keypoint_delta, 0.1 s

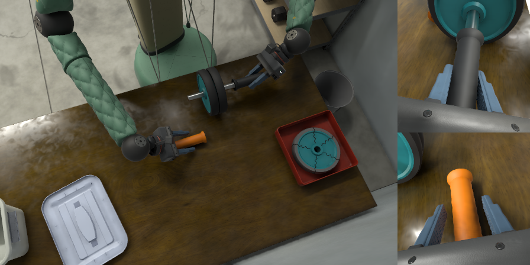R -15 1014 299, 79 56 27, 32 0 -95, 54. L 210 964 514, -69 56 -45, -30 34 89, 33. Base. Camera 1039, 2 95 31, 100 -2 0

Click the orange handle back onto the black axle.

R501506500499501499499501499 L500500500503496491497502509 B500500500
